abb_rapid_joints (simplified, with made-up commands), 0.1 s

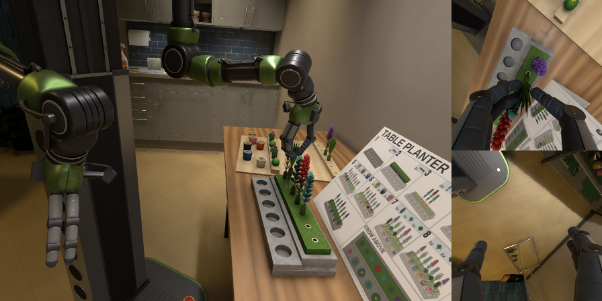R joints -2 -41 117 1 -107 34, 137 -267 119, 7 -35 -93, 89 -40 22, 126, tips 0 -75 146, 12 74 147, -12 74 147. L joints -3 -8 105 -29 -76 -124, 446 245 174, -4 -6 -100, 63 78 -7, 15, tips 0 16 145, 12 -17 146, -12 -17 146. Torso joints 828. Base. Camera 542 -451 453, -38 83 -40, 89 44 6
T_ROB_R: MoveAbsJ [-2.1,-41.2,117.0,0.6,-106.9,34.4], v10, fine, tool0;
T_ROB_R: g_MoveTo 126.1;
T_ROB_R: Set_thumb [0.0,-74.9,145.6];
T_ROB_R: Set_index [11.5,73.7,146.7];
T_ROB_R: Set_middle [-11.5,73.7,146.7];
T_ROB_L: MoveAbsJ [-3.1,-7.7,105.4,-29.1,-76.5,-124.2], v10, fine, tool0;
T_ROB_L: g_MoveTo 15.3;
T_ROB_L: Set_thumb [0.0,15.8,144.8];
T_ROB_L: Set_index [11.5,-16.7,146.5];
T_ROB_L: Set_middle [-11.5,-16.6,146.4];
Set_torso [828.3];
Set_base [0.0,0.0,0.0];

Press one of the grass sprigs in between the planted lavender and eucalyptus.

T_ROB_R: Set_index [11.5,73.6,146.8];
T_ROB_R: Set_middle [-11.5,73.6,146.8];
T_ROB_L: MoveAbsJ [-3.1,-8.0,104.9,-29.3,-75.6,-123.6], v40, fine, tool0;
T_ROB_L: g_MoveTo 0.7;
T_ROB_L: Set_thumb [0.0,-3.9,136.3];
T_ROB_L: Set_index [11.5,2.6,138.5];
T_ROB_L: Set_middle [-11.5,2.8,138.4];
Set_base [0.1,-0.1,0.0];
